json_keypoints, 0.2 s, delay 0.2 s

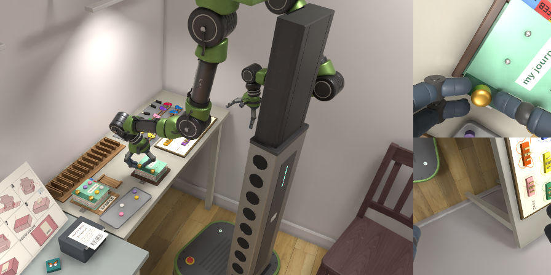R 190 -221 189, 41 0 -91, 91 0 41, 126, tips 0 -75 146, 12 74 147, -12 74 147. L 376 259 53, 0 0 -100, -77 -64 0, 20, tips 0 19 129, 12 -18 131, -12 -18 131. Base. Camera -586 1140 1179, 47 -66 -59, -78 -62 8
{"right": {"points": [141.0, -220.8, 298.7, 123.1, -221.0, 159.4, 256.5, -221.0, 218.8], "thumb": [0.0, -74.9, 145.6], "index": [11.5, 73.7, 146.7], "middle": [-11.5, 73.7, 146.7]}, "left": {"points": [376.2, 258.9, 173.5, 360.9, 246.3, 53.4, 391.7, 272.1, 53.5], "thumb": [0.0, 19.1, 129.3], "index": [11.5, -18.3, 130.8], "middle": [-11.5, -18.0, 130.7]}, "base": [0.0, 0.0, 0.000]}

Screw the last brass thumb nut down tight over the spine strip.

{"right": {"points": [141.2, -221.0, 298.7, 123.3, -221.2, 159.3, 256.7, -221.1, 218.7], "index": [11.5, 73.6, 146.8], "middle": [-11.5, 73.6, 146.8]}, "left": {"points": [375.8, 259.0, 173.2, 364.5, 249.4, 53.2, 387.7, 269.0, 53.2], "thumb": [0.0, 14.1, 129.3], "index": [11.5, -13.3, 130.8], "middle": [-11.5, -13.0, 130.7]}}
